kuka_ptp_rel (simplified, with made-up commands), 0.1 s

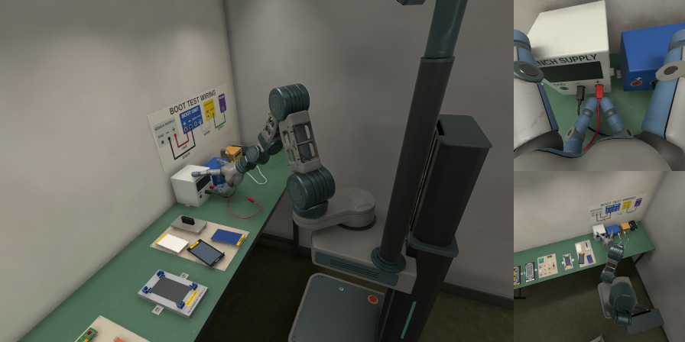R joints -43 79 17 135 -35 -12 105, 625 17 56, 78 12 -62, -42 -63 -65, 122, tips 0 -126 136, 126 0 136, 0 15 159, -15 0 159. Torso joints 540. Base. Camera 7 752 635, 42 -76 -49, -89 -44 -9

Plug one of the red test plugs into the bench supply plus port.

PTP_REL {A1 0.04, A2 -0.16, A3 0.05, A4 -0.19, A5 0.10, A6 0.06, A7 0.18}
GRIP(107.4)
